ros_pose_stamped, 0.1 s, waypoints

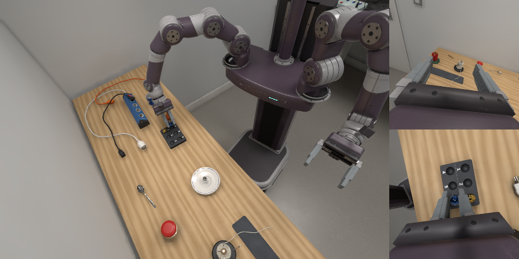R 447 -322 868, 17 49 -86, 94 -34 0, 24. L 401 360 1096, 99 -6 -16, -5 -100 5, 94. Base. Camera 803 296 1719, -38 -46 -80, -65 75 -12
right_pose: {position: {x: 0.4475, y: -0.3219, z: 0.8679}, orientation: {x: -0.787, y: -0.555, z: -0.219, w: 0.155}}
right_gripper: {position: 0.0236}
left_pose: {position: {x: 0.4006, y: 0.3601, z: 1.0962}, orientation: {x: 0.760, y: -0.004, z: 0.649, w: 0.037}}
left_gripper: {position: 0.0940}
base: {forward: 0.0000, left: 0.0000, turn_left: 0.000}

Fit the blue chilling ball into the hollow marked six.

right_pose: {position: {x: 0.4433, y: -0.3236, z: 0.8626}, orientation: {x: -0.786, y: -0.557, z: -0.217, w: 0.157}}
right_gripper: {position: 0.0188}
left_pose: {position: {x: 0.4015, y: 0.3602, z: 1.0958}, orientation: {x: 0.760, y: -0.004, z: 0.649, w: 0.037}}
base: {forward: 0.0004, left: 0.0002, turn_left: -0.001}
